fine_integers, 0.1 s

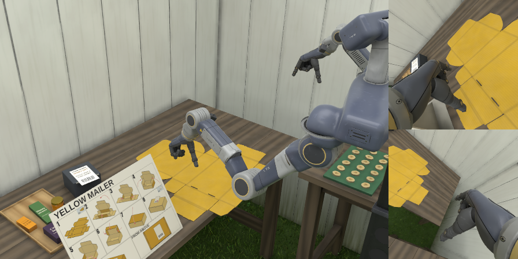R 415 -411 1183, 0 0 -100, 100 0 0, 72, tips 15 -12 123, 15 106 124, 6 44 74, -10 40 66, -21 39 60. L 630 141 954, -16 3 -99, -98 10 16, 72, tips 15 12 123, 15 -106 124, 6 -44 75, -10 -40 66, -21 -39 60. Base. Camera -271 1228 1904, 54 -68 -50, -78 -62 0
41477,-41108,118313,-22195,-22189,4,7192,1512,-1231,12298,1534,10554,12376,598,4370,7434,-972,4010,6623,-2143,3913,5981,62997,14145,95440,20287,-22578,-1991,7197,1514,1229,12299,1531,-10559,12374,618,-4378,7468,-1002,-4027,6640,-2105,-3863,5987,0,0,0

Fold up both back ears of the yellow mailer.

41495,-41127,118328,-22189,-22182,17,7171,1492,-1200,12307,1558,10564,12421,601,4368,7423,-974,4032,6648,-2126,3956,6072,62688,15049,94284,20205,-22333,-2162,7171,1507,1202,12308,1557,-10567,12420,576,-4326,7512,-1009,-4050,6628,-2073,-3854,5993,-13,-18,0
